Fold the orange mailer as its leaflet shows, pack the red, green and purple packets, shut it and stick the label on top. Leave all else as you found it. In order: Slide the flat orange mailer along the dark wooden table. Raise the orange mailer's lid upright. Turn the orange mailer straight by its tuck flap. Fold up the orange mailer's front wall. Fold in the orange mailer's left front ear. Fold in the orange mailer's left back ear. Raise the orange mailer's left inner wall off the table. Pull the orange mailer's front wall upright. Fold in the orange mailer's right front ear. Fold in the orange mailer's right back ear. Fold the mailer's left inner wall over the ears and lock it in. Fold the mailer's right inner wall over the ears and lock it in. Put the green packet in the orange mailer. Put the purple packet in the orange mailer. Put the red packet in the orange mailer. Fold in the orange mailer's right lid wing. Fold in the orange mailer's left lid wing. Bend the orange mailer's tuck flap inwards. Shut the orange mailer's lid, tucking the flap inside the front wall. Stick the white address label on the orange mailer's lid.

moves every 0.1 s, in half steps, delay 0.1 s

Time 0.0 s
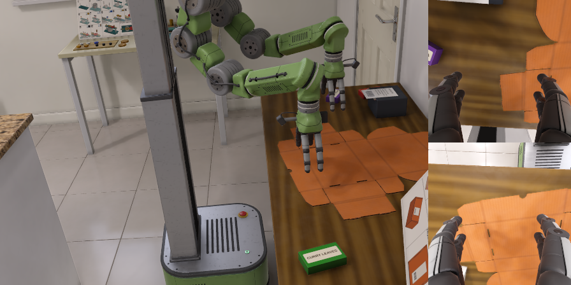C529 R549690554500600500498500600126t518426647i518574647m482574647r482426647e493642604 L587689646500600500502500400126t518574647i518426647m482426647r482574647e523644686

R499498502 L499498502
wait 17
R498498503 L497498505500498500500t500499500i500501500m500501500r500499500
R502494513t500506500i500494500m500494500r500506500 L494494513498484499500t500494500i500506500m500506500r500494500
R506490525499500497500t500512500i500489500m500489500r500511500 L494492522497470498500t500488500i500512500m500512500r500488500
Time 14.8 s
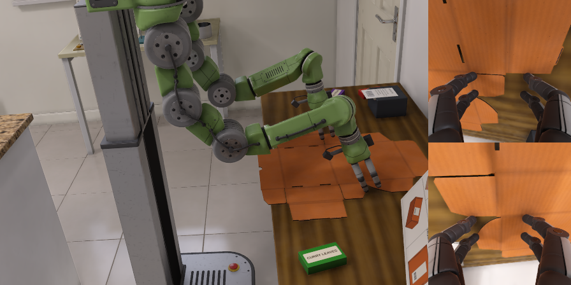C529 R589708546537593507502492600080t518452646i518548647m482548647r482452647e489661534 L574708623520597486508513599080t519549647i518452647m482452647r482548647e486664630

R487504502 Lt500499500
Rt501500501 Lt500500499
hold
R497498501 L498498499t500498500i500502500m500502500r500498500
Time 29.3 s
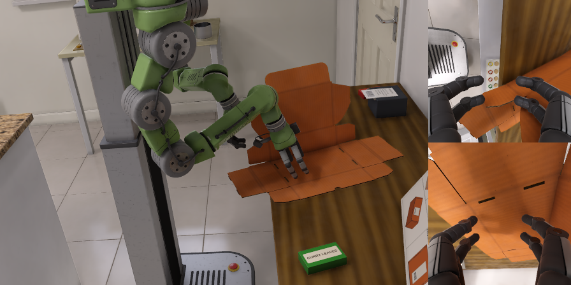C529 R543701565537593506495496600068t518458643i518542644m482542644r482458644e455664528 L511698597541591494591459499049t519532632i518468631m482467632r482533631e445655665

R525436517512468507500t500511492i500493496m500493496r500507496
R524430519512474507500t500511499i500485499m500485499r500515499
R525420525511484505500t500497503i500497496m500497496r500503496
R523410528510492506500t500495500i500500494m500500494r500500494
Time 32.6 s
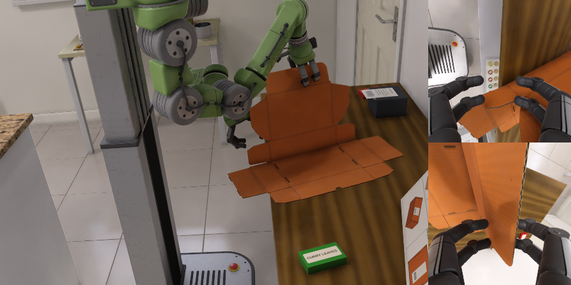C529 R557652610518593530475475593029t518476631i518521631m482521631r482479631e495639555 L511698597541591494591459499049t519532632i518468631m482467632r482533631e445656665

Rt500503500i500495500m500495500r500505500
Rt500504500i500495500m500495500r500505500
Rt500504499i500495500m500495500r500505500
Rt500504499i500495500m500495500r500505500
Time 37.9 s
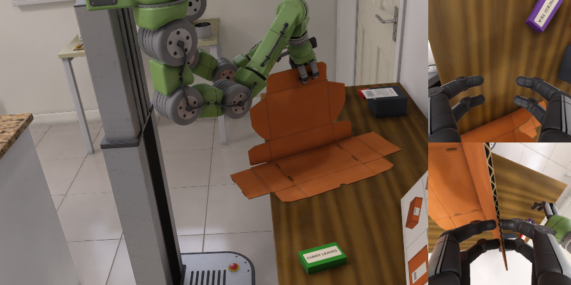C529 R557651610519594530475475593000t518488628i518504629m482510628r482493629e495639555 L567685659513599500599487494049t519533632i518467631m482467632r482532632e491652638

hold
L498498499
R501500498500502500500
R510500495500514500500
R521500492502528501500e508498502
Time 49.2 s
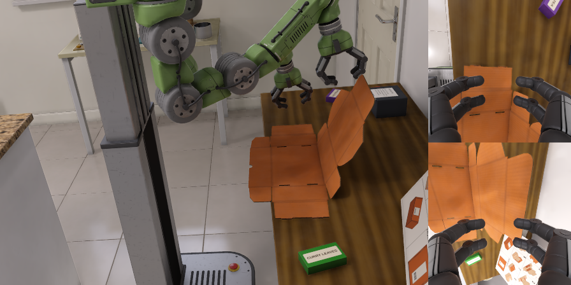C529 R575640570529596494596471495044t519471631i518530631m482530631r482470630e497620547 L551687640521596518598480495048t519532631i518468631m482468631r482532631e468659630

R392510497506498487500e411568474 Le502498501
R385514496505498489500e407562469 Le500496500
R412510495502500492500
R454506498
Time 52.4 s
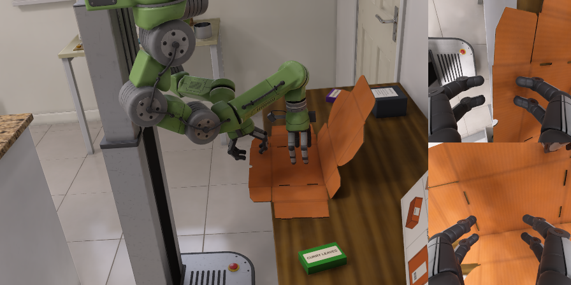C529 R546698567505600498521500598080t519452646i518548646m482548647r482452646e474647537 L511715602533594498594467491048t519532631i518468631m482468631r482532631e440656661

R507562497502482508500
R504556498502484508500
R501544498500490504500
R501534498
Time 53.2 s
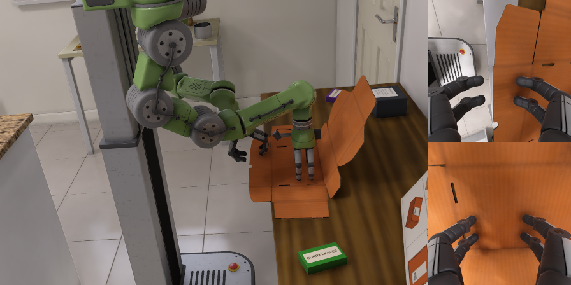C529 R548710568502600500509500600080t519452646i518547645m482546646r482451646e477650538 L511715602534594497594466491048t519532631i518468631m482468631r482532631e439656661

hold
Rt499500501i500502502m500503501
Rr500502502
Rm500504501
Ri500503502 L507500500
L510500499
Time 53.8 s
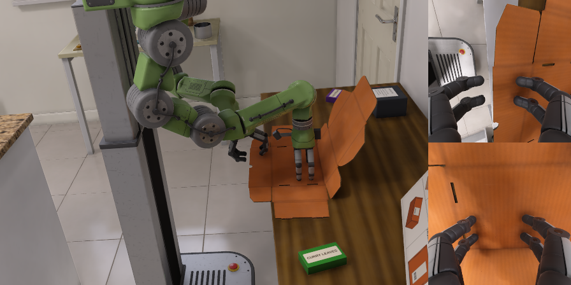C529 R548710568501600500509500600079t518452647i518547646m482546646r482451646e477650538 L511715602534594497594466491048t519532631i518468631m482468631r482532631e439657661

Rt500501500m500505501
Rr500502502
Ri500504502 L504502500
Rm500506501r500502502
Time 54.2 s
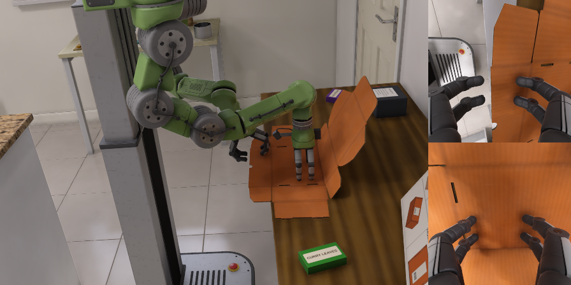C529 R548710567501600500509500600079t518452647i518547647m482547647r482452647e477650538 L511715602534594497594466491048t519532631i518468631m482468631r482532631e439657660

L510502499t500497500i500503500m500503500r500497500
Rm500506500 L532502498t500492500i500509500m500509500r500491500
L549498497t500489500i500512500m500512500r500488500
Ri500504501r500502501 L539486498t500489500i500511500m500511500r500489500
L520474498t500494497i500510495m500510495r500492496
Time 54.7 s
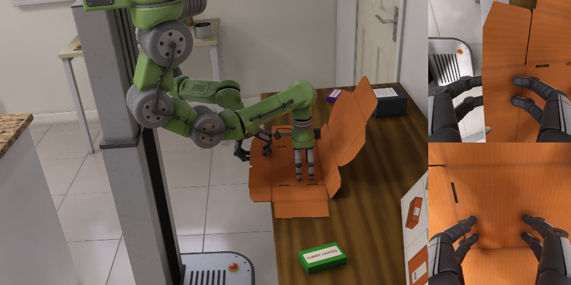C529 R548710567501600500509500600079t518452647i518547647m482550647r482452647e477650538 L517715601533594497594466491031t519523631i518476631m482476631r482522630e440659654

Ri500505501 L514454497501500503500t500488492i500521487m500521487r500481488
Rm500501499 L521440496501500505500t500482488i500530478m500530478r500473480
Rm500500499 L536438494499500509500t500485492i500526482m500525482r500479486
Rt500499499m500499499r500503501 L552448492501500510500t500491498i500517490m500517490r500486495
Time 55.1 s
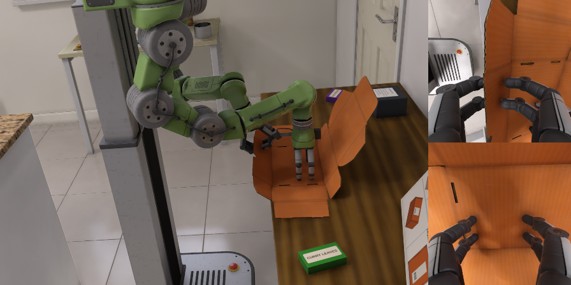C529 R548709568501600500509500600079t518452647i518547646m482552647r482451647e477650538 L520707601531595498594469491001t519508622i518491624m482492624r482508622e443660648

Ri500506502m500497500 L564460492501502510500t500512509i500488507m500488507r500512510
R494536494 L573474488502502508500t500515508i500486507m500486507r500515509
L576494488500500507500t499516507i500485506m500485506r500518508
Rm500498500 L565516490t500504502i500490504m500491503r500506502
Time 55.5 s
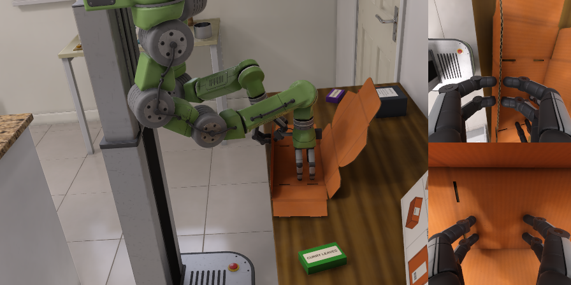C529 R548710568501600500510500600081t518452646i518549646m482549646r482452646e477650538 L532701600525597498596475490022t519519631i518481631m482480631r482517631e455663637

Rm500499500 L543518496t500497499m500497501r500499498
Rt500500501 Li500500501m500501500r500496497
Li500502500m500504500
Li500504499m500506499
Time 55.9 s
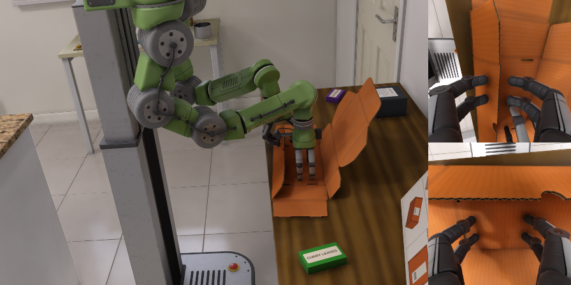C529 R548710567501600501510499600082t518452646i518549647m482548646r482453646e477650538 L538703599523597498597476490028t519519631i518475633m482474633r482519631e459664634

Ri500503501 L499502502t500499500i500502498m500502498r500497500
Ri500502501r500501502 L482496503t500498500i500502498m500502498r500495500
Rt500501500 L463490503502500501500i500502498
Ri500502502 L451496500502500508500t500498500r500495500
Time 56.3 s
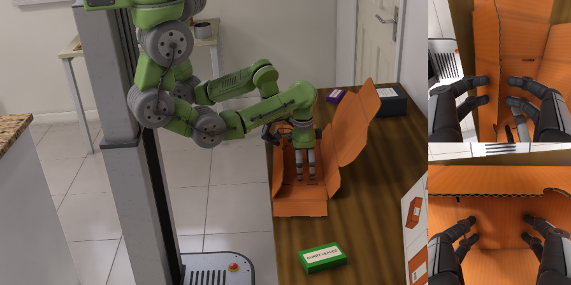C529 R548710567501600500510500600082t518451647i518549646m482548646r482453646e477650538 L535702600524597498597476490025t519517631i518476632m482475632r482516630e455663636

Ri500502502 L452504499501500514500t500498500r500495500
R491532495498500503500i500502502 L464512497502500520500r500495500
L476516497503500523500t500498499r500495500
L489520498502500527500t500497500r500495500
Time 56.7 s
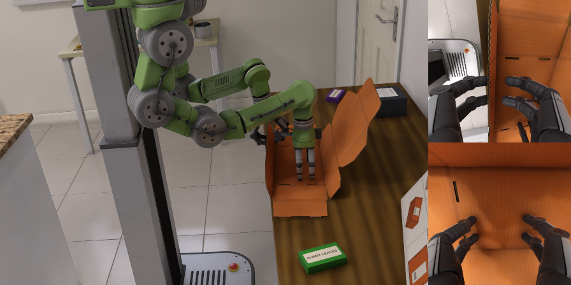C529 R548710568501600500510500600081t518452647i518549647m482548646r482452647e477650538 L526703599514599499598486490022t519515631i518477631m482476631r482510631e455662637

L498520499502498527500r500495500
Ri500501502 L503512499503500518500t500498500r500496500
Ri500501501 Lt500497500
hold
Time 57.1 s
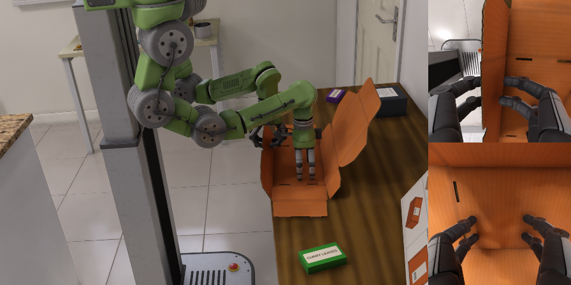C529 R548710568501600500510500600081t518452647i518549647m482548646r482452647e477650538 L525705599499600501599501490019t519512631i518478631m482476631r482505631e460661634

Rr500501501 Lt500497500
Lt500497500
hold
Lt500497500
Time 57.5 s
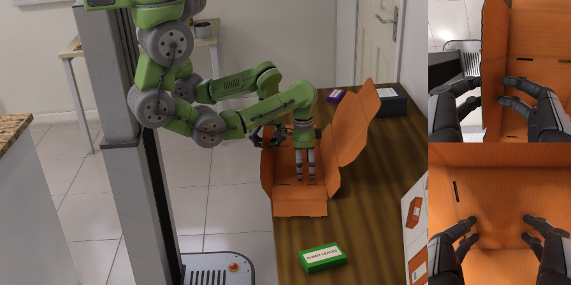C529 R548710568501600500510500600081t518452647i518549646m482548646r482452646e477650538 L525705599499600501599501490015t519508631i518478631m482476631r482504631e460661634

Ri500500502 L503502499t500497500
Lt500497500
Lt500501499i500503499m500504499r500497499
Rr500501502 Lt500497496i500511495m500511495r500491494
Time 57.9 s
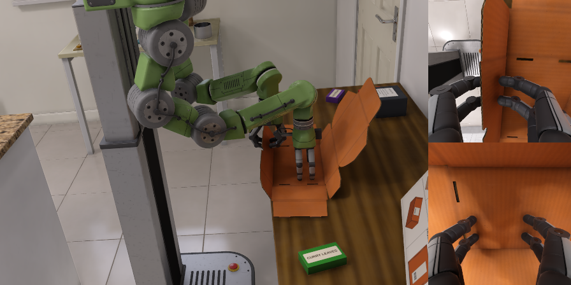C529 R548710568501600500510500600081t518452647i518549646m482548646r482452646e477650538 L525706599499600501599501490011t519505631i518478631m482476631r482504631e460661634

Lt500493493i500518491m500518491r500484489
Lt500490492i500520489m500519489r500483487
Lt500493495i500516491m500516491
Ri500500502 Lt500494497m500515492
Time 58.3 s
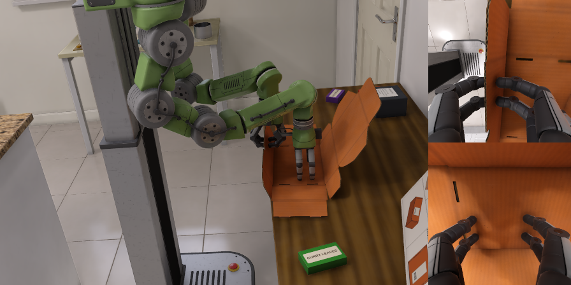C529 R548710568501600500510500600080t518452647i518549647m482548646r482452647e477650538 L525705599500600501599500490001t519501626i518485628m482484628r482501628e460661634

hold
Ri500499501
hold
hold
R491504495
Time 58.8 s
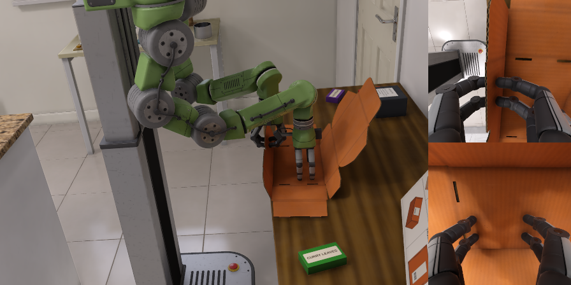C529 R548710568501600500510500600080t518452647i518549646m482548646r482452647e477650538 L525705599500600501599500490000t519501626i518485628m482484628r482501628e460661634

R491476495
R498452496499494502500r500499500
R502436497500488500500i500499500
R505438491500478500500i500500499r500499499 L501504498499496502500
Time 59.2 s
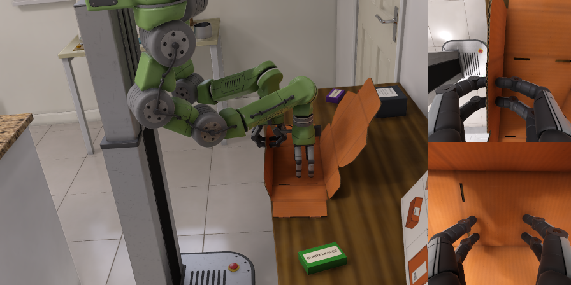C529 R548704567500600499507501600080t518452647i518548647m482548646r482453648e477647538 L526705599500600501599500490000t519501626i518485628m482484628r482501628e460661634

R509442485500468500500e510466499 L509504496
R518448478500464500500e514460499 L525504490499494502500e528506484
R521454473500464500500r500500499e516464500 L537506485e539510479
R520464475499464502500 L537506485502494501500t500495497i500513493
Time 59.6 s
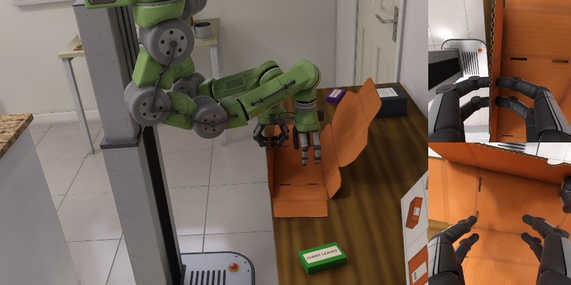C529 R550692563500600500485501599080t518452647i518548647m482548646r482452647e479640538 L529705598500600500600500493000t519501626i518486627m482485627r482500628e465662631

R517472480500464500500 L530506490
R509484489500464500500 L516506493i500513494m500513494
R502494497500464500500
R498498499499464502500 L499506502
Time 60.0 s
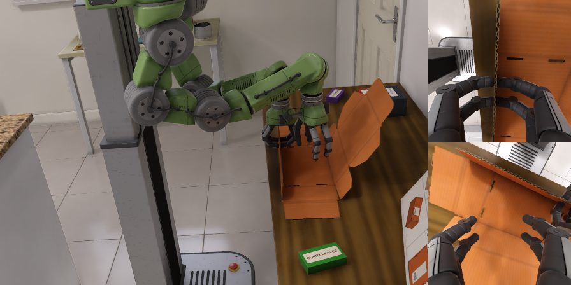C529 R553687560500600500460500592080t518452647i518548647m482548646r482452646e481637538 L534705596499600501600501494000t519501626i518486627m482485627r482500628e469662629

R496500500499464502500 Lt500494496
R496500500502464501500
R493502500502464501500e496504500
R490500501500464500500 Li500513495
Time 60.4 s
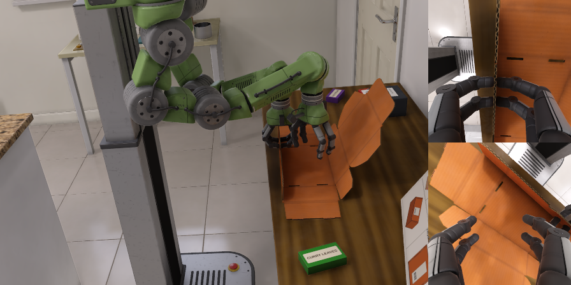C529 R553687560499600500438499578080t518452647i518548647m482548646r482452646e481636537 L534705596499600501600501494000t519501626i518486627m482485627r482500628e469662629

R490500501500464500500 L499506502
R487500502501464503500e494502499 Lt500494495
R486500501501464503500e492508498 Le499502502
R483500501500464500500e488504497
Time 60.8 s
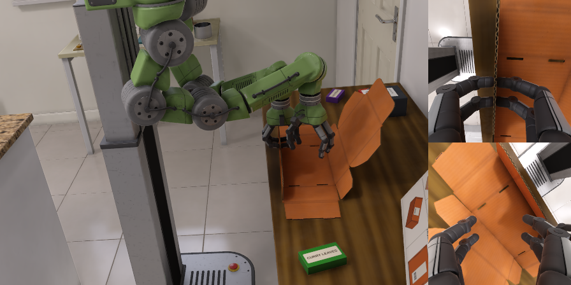C529 R550687560498600500420498560080t518452647i518548647m482548646r482452646e479637537 L534705596499600501600501494000t519501626i518486627m482485627r482500628e469663629

R481500500500464500500e486504496
R477502500501464503500e484508495 Lr500484487e499500502
R474502500501464503500e482504496 Li500512495
R471500501502464501500e478502494
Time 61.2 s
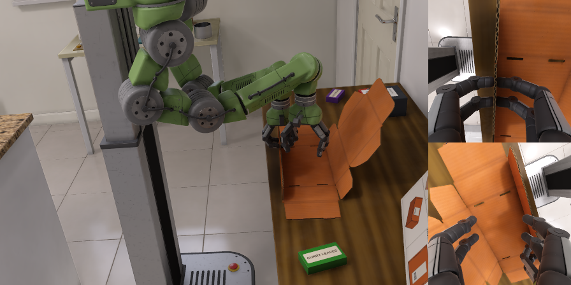C529 R546687560497600500407498537080t518452647i518548647m482548646r482452646e475638536 L534705596499600501600501494000t519501626i518486627m482485627r482500628e469662629

R469502500500464500500e476506493
R467502501499464502500e474506493 Lm500513495
R467500501501466503500e476504493
R478500501502478501500e484502495
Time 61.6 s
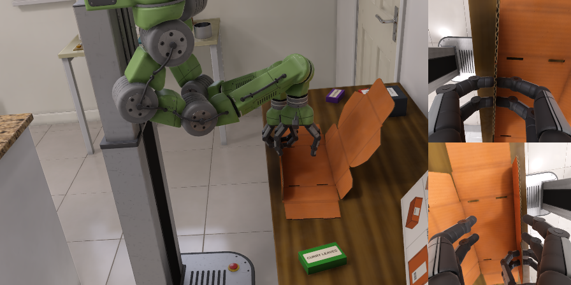C529 R540687560497600499401497512080t518452647i518548647m482548646r482452646e470639535 L534705596499600501600501494000t519501626i518486627m482485627r482500628e469662629

Re494502499
Lm500512495
hold
hold
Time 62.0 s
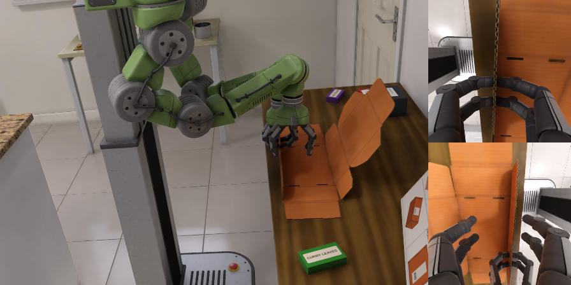C529 R538687560497600500400497505080t518452647i518548647m482548646r482452646e469639534 L534705596499600501600501494000t519501626i518485627m482485627r482500628e468662629

hold
Li500512496
R500502500 Lt500494494
Lr500484486
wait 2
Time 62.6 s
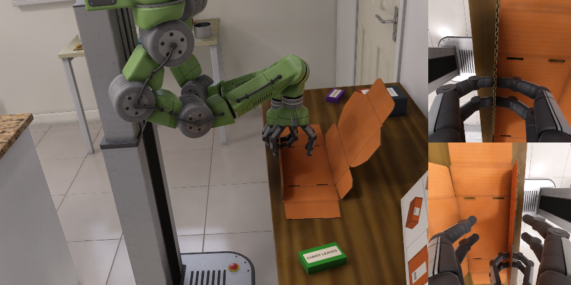C529 R538688560497600500400497505080t518452647i518548647m482548646r482452646e469639534 L534705596499600501600501494000t519501626i518485627m482485627r482500628e468662629

R491508504500504500500
R483522508500508500500
R484548507
R495566501
R500572500
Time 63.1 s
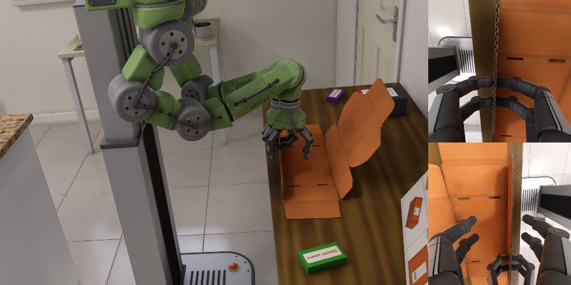C529 R536692561497600500400497509080t518452647i518548647m482548646r482452646e467642534 L534705596499600501600501494000t519501626i518485627m482485627r482500628e468662629

R503566499500500500500
R502556501
R503546499 Lt500493494
R503538499
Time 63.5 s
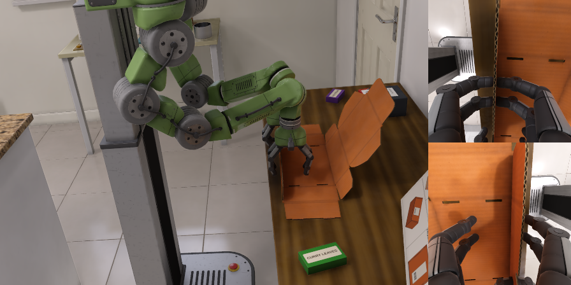C529 R536707561496600499400496509080t518452647i518548647m482548646r482452646e467649534 L534705596499600501600501494000t519501626i518485628m482485627r482500628e468662629

R501532498
R497532501r500498501
R496538500t500498500
R494538499r500495502
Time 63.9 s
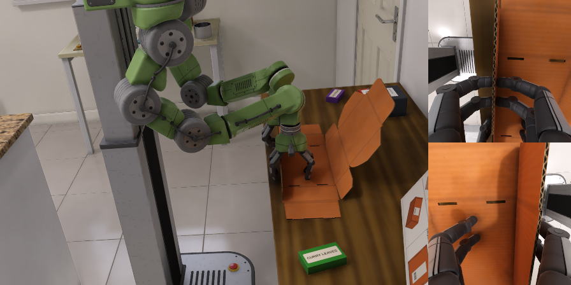C529 R537710561501600500400501509078t518454646i518548647m482548646r482456645e466650533 L534705596500600501600500494000t519500626i518485628m482485628r482500628e468662629

R494536499
Rt500496501r500494503 L504506500499500502500
Rr500493503
Rt500495501r500492503
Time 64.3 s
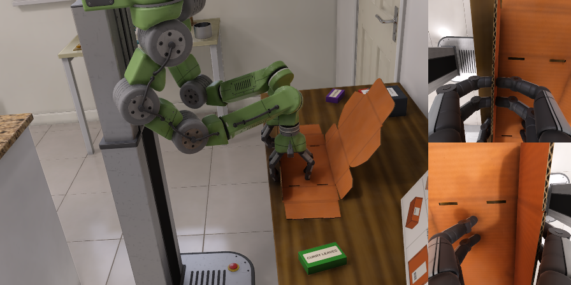C529 R537710561502600500400502510078t518455646i518548646m482548646r482456645e466650533 L533705596500600500600500494000t519500626i518485628m482485628r482500628e468662629

Ri500500501m500499501r500491503 L504502500r500483485
Rt500494501r500490503 Lm500512496
Rr500489503
Rt500494501r500488503
Rt500494500 Lt500494495i500510496m500510496r500485488
